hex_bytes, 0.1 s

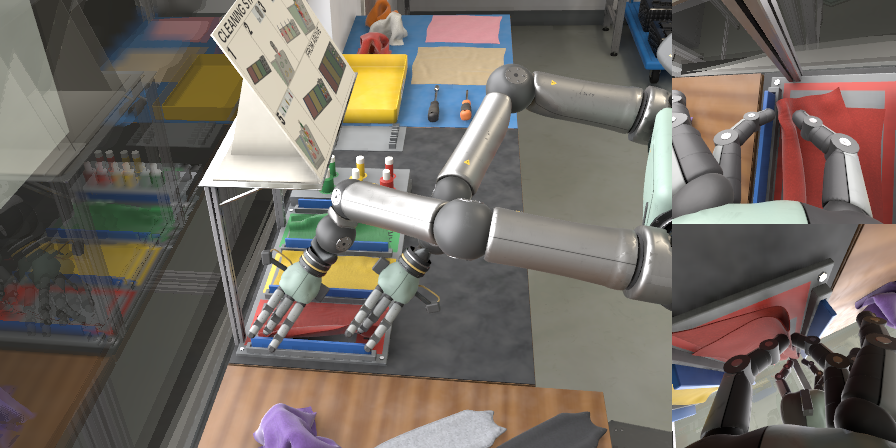R -12 1054 1131, -64 74 -23, -12 -39 -91, 0, tips 0 -3 143, 23 85 142, 0 14 147, -23 88 141. L -198 1045 1132, -60 77 -22, 12 36 92, 20, tips 0 19 145, 23 -102 129, 0 -18 147, -23 -102 129. Base. Camera 1097, -4 58 81, 100 7 0

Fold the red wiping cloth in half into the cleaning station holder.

800800800800800800FFF80080080080080080080080080080080080080B7D57E2800800800D76800800800800800800800800800800800800800800800
